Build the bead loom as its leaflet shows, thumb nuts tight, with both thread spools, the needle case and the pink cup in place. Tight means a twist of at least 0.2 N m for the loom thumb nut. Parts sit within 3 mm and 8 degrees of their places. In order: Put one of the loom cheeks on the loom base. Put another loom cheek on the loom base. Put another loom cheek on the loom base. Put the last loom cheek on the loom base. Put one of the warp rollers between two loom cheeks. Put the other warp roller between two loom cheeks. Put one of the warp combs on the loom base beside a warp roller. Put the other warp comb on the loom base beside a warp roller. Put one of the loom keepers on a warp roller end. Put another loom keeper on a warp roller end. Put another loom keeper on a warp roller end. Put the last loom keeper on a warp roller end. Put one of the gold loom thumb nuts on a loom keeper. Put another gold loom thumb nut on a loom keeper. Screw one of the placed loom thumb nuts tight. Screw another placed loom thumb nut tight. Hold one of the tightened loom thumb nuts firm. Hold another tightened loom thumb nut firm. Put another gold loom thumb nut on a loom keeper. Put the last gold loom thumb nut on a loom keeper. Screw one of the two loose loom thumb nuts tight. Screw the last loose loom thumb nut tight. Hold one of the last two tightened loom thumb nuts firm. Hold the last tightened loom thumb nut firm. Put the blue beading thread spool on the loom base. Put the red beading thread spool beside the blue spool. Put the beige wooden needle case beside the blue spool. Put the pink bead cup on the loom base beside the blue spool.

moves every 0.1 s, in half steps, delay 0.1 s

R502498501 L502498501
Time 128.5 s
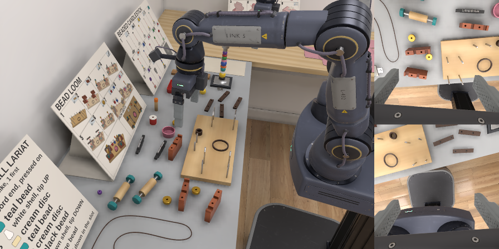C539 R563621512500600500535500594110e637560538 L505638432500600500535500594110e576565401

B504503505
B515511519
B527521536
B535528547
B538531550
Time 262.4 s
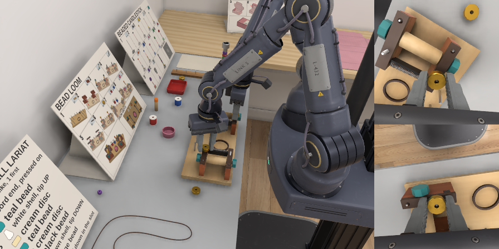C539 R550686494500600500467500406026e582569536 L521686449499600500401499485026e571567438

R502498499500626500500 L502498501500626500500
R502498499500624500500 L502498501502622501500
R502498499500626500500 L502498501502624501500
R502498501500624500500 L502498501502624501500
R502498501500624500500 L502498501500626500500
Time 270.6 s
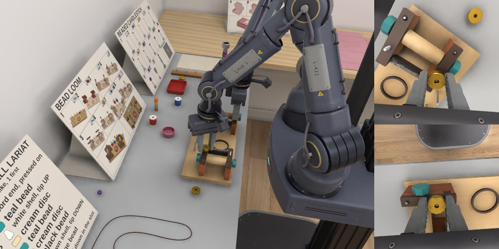C539 R550686494500600500474500403026e582569537 L521686449500600499403500477026e570567439

R500500500502622501500 L502500501502622501500
R500500500502622501500 L502500501500622500500
R502500501500618500500 L502500501500618500500
R502500501500618500500 L502500501500618500500
R502500501500618500500 L502500501500618500500
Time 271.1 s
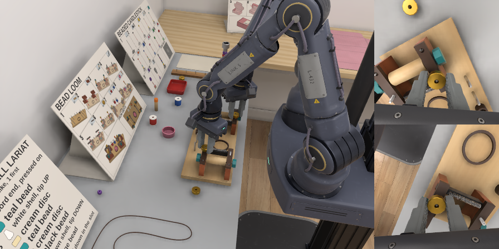C539 R550686494500600500403500476026e583566530 L521686449500600500434500575026e563565426

R502500501502622501500 L502500501500620500500
R502500501502620501500 L502500501500618500500
R502500501500620500500 L502500501500620500500
R502500501500620500500 L502500501500620500500
R502500501500618500500 L502500501500618500500
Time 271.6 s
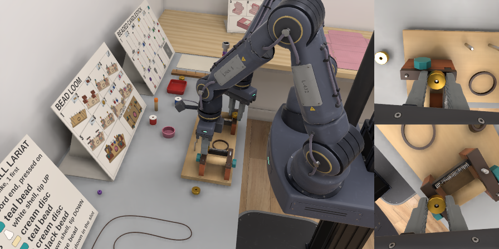C539 R550686494500600500433500574026e585564524 L521686449500600500534500594026e557566416

R502500501500620500500 L502500501500620500500
R502500501500618500500 L502500501500618500500
R502500501500620500500 L502500501500618500500
R502500501500620500500 L502500501500618500500
R502500501500618500500 L502500501500620500500
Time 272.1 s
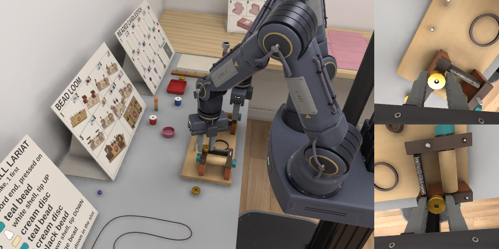C539 R550686494500600500533500594026e586562517 L521686449500600500599500516026e551568407

R502500499500618500500 L502500501500620500500
R502500499500618500500 L502500501500618500500
R502500499500620500500 L502500501500618500500
R502500499500618500500 L502500501502618501500
R502500499500618500500 L502500501502618501500
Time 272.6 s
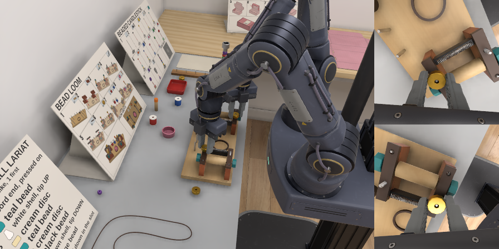C539 R550686494500600500596500527026e588560508 L521686449500600500569500428026e546572399

R502500499500618500500 L502500501500618500500
R502500501500620500500 L502500501500620500500e485516481
R502500501500616500500 L502500501502618501500
R502500501500578500500 L502498501502578501500
R502500501502534501500 L502498501500534500500
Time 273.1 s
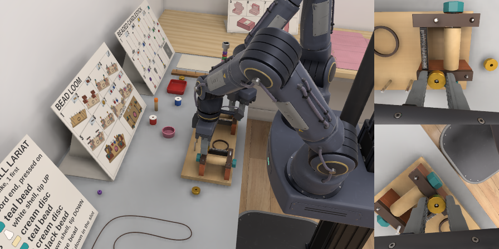C539 R550686494500600500566500425027e590560497 L521686449500600500464501407026e542576393

hold
R502500501500500500500
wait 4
L501498502
hold
hold
R502500501500500500510 L501498502499500502510
R502500501500500500508 L501498502499500502508
hold
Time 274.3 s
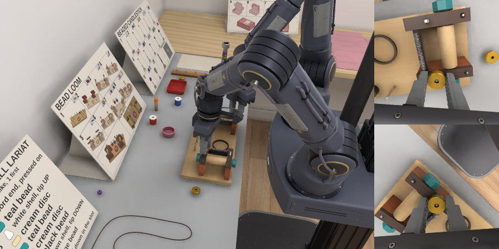C539 R550686494500600500560500420028e590560494 L521686449500600500458500409028e541577392

hold
R502490499500478500500 L502492499500480500500
R502476499500434500500 L502478499500436500500
R502472501499400502500 L502472501500400500500
R501484502500386500500 L502482501500384500500
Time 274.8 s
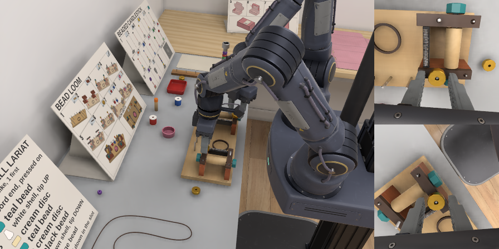C539 R550683494500600500581500442034e592559497 L521683449500600500486500401034e543575393

R499496502500404500479 L502494501500402500479
R500500500500442500500 L500500500500442500500
R502500499500478500500 L502500501500478500500
R502502499 L502502499
L502504499
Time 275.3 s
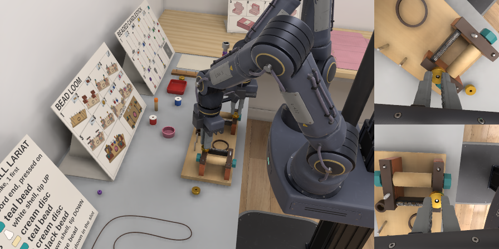C539 R550682494500600500600500495013e593559506 L521682449500600500543500410013e547572396

R502502501500500500500
R502502501 L502502501
hold
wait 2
R502502499 L502502499
R502508499 L502508499
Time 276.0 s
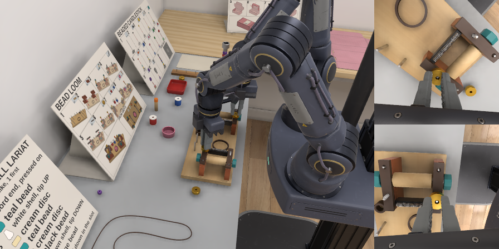C539 R550683494500600500600500495013e592559505 L521683449500600500542500409013e547572397

R502512501 L501512498
R502516501 L500516500
R502518501500512500500 L500520500500510500500
R502518501500534500500 L501520498500534500500
R502518501500554500500 L501522498500552500500
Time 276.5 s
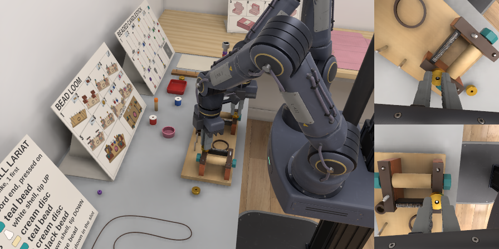C539 R550683495500600500600500490013e591559505 L522683449500600500538500408013e546572397

R500518500500562500500 L501520498500562500500
R500518500500564500500 L499520496500564500500
R500518500500564500500 L499520496502564501500
R501516498500564500500 L497522495500562500500
R500516500500564500500 L497520497500564500500
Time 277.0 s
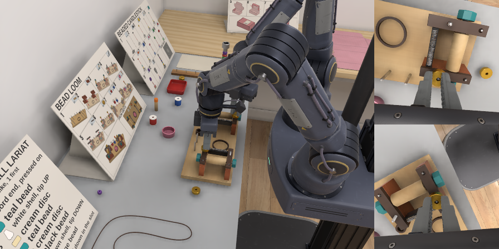C539 R550683495500600500581500442013e592559499 L522683449500600500487500401012e544575394

R500516500500554500500 L494520498500554500500
R498500499500500500500 L500500500500478500500
hold
hold
hold
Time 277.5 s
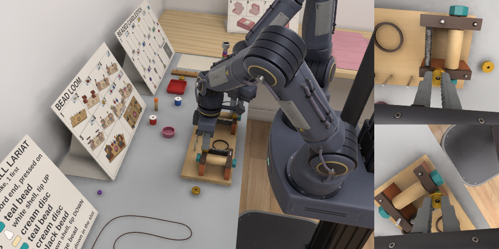C539 R550683494500600500577500437013e593559497 L522683449500600500480500402013e544575393

L502502501500502500500
L500500500
R504500501
R506500502 L499500498
hold
hold
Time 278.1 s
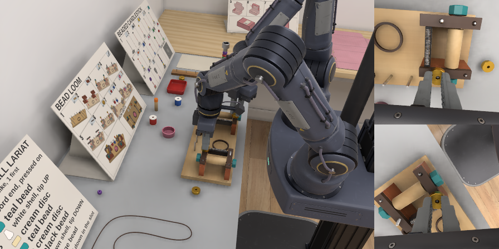C539 R550683494500600500577500437013e593559498 L521683449501600500479500402013e543575393

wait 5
R502504501 L502504501
R502510501 L502510501
R502514501 L502514501
R502516501 L502518501500500500500
R502518501500506500500 L502522501500506500500
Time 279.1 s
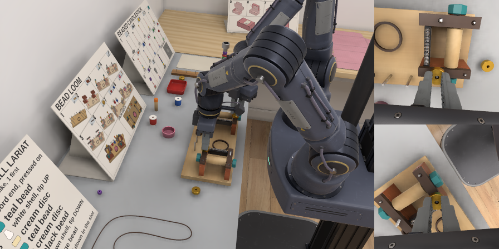C539 R550683495500600500577500437013e593559497 L521683449500600500479500402013e543575393

R502518501500518500500 L502522501500516500500
R502518501500526500500 L502522499500526500500
R500518500500530500500 L502522499500530500500
R500518500500532500500 L501520498500530500500
R500516500500534500500 L501520498501530498500
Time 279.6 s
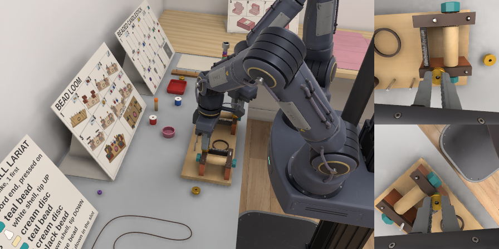C539 R550683495500600500568500426013e593559496 L521683449499600500465500406013e543576392

R500516500500526500500 L499520496500526500500
R500516500500516500500
hold
hold
L497520497501504498500
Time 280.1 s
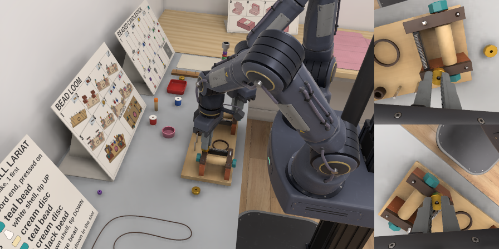C539 R550683495500600500554500416013e593559493 L522683449499600500451500413012e542577391

L497522497501514498500
L497522497500524500500
L497522497500520500500
L497522497500510500500
L497522497500504500500
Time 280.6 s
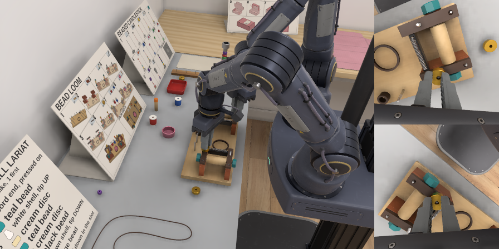C539 R550683495500600500554500416013e593559493 L522683449500600500441500419012e541577391

hold
R500514500 L497520497
R500500500 L497506497
R500484500 L497490497
R500482500 L499486498
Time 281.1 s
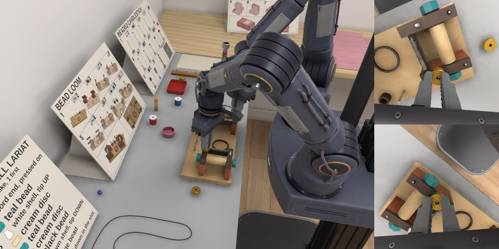C539 R550683495500600500554500416013e594560493 L522683449500600500440500420012e541578390

R502488499
hold
hold
R496490513500484500500 L500486494500484500500
R487484530500466500529 L498476485500464500529
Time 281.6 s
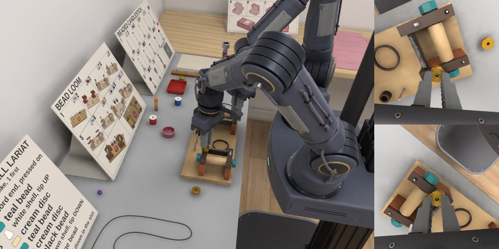C539 R550681495500600500554500416013e596559494 L521681449500600500441500420013e543577390

R474494555500438500500 L494484476500434500500
R464510575500414500500 L493502467500410500500
R456518591500396500500 L490514462500394500500
R454520595499390502500 L491518460500390500500
R454520597499388502500 L491518458500388500500
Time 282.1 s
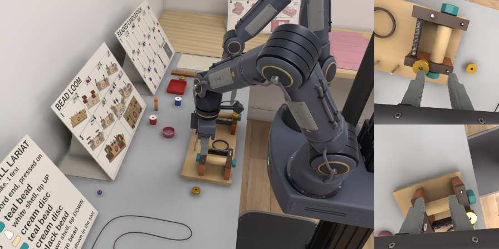C539 R541681512500600500595500470042e590560507 L519680441500600500508500400041e548573388

R454520595500390500500 L493518459500392500500
R452520597502388501500 L491518458500390500500
R454520595502388501500 L491518460500390500500
R454520595499388502500 L491520458500388500500
R454520597500388500500 L491524458500388500500
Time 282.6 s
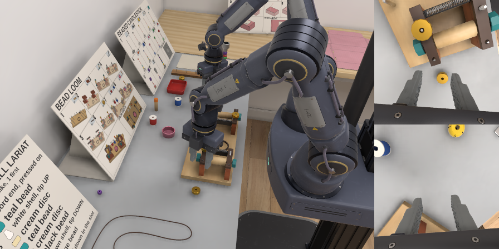C539 R530686534500600500584500555042e579567525 L517684432500600500582500443042e552570389

R454520595501390502500 L492532460500396500500
R452520597501386502500 L492540462500402500500
R455520593500388500500 L495546474500432500500
R452520597500388500500 L498544485500462500500
R453520595502388501500 L502530494500486500500
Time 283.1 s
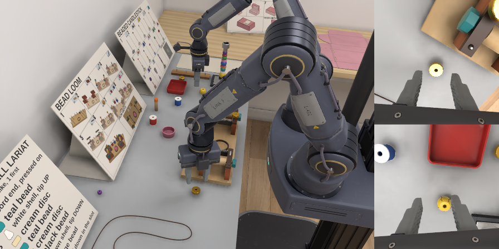C539 R516692561501600499489501599042e571578543 L515695422500600501596500528042e549571392

R454518595501388502500
R459518588501394502500
R461516580499404502500
R469512560502426501500
R480508540502450501500
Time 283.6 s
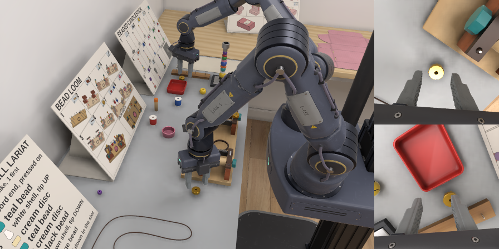C539 R504697584500600499414501552042e566595558 L515697422500600501595500532042e547572394

R491502518502476501500
hold
hold
hold
hold
hold
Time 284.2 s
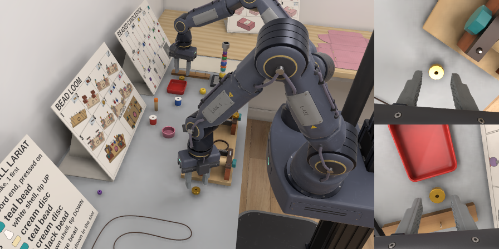C539 R502697588500600500407500538042e565600561 L515697422500600501595500531042e547572394

hold
R501496496500498500500
hold
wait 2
R502518501 L503518497
R501534502 L504534495
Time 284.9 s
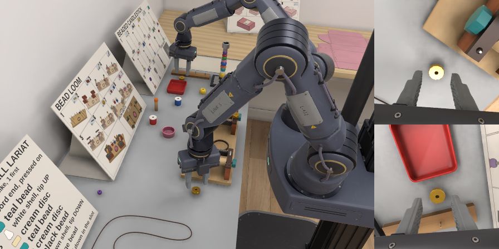C539 R502697587500600500407500537042e565600561 L515697422500600501595500531042e547572394

R501540502 L501538496498500499500
R500528500499502502500 L501528498
R502514499 L502516499
R502506499 L502508499
R501500498
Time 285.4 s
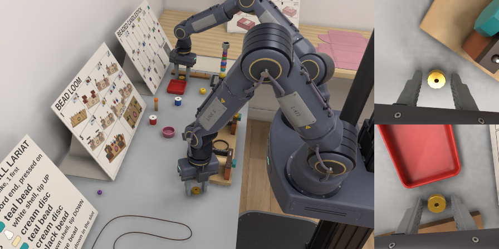C539 R502705588500600500407500538042e563604562 L515705421500600500595500531042e541576397

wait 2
R501498498500500500460 L502500499500500500460
R502498499500500500460 L502500499500500500460
R502498499500500500460 L502500499500500500460
hold
R501498498500500500462 L501498498502500501462
hold
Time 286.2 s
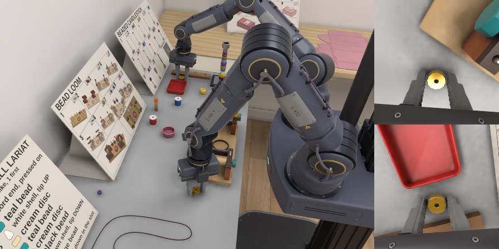C539 R502705588500600500407500538031e563605562 L515705421500600500595500531031e541576397

hold
hold
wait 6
R504474493500496500500 L502470499500498500500
R507452481500488500500 L504442499500492500500
R517446447502462501500 L511422505500462500500
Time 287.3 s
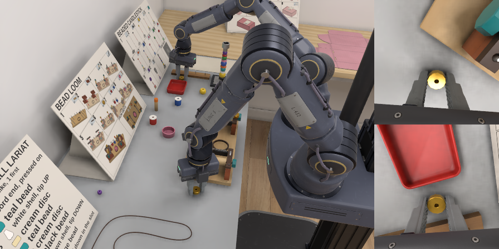C539 R502704587500600499407500537026e564604562 L515703421500600500595500532026e542575396

R529462411500438500500 L519426514500430500500
R536470386500420500500 L523440521500406500500
R539470378500416500500 L527460522501396498500
R539470378500414500500 L528476520501392498500
R539472378498414499500 L526482520500392500500
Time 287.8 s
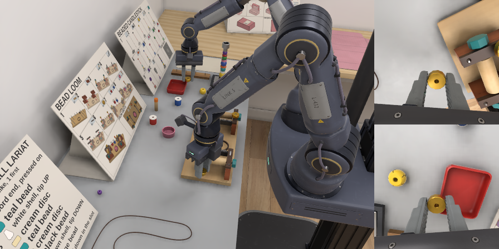C539 R508695569500600500400500491026e572589556 L518688425500600500566500576026e557566397

R539472378498414499500 L525486522500392500500
R539472376500414500500 L527488522500392500500
R539470376500414500500 L527488522500392500500
R539470376501414498500 L527488522500392500500
R540472378501414498500 L528488520502394501500
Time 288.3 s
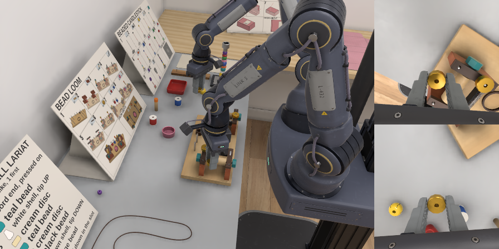C539 R519687534499600500442500418026e578579550 L525683431500600500465500594026e565562405

R538474380500416500500 L526490520502394501500
R537472382498418499500 L527488522500390500500
R533476397498428499500 L527488522500392500500
R525490426498448499500 L527488522500392500500
R516504457500470500500 L527490522500392500500
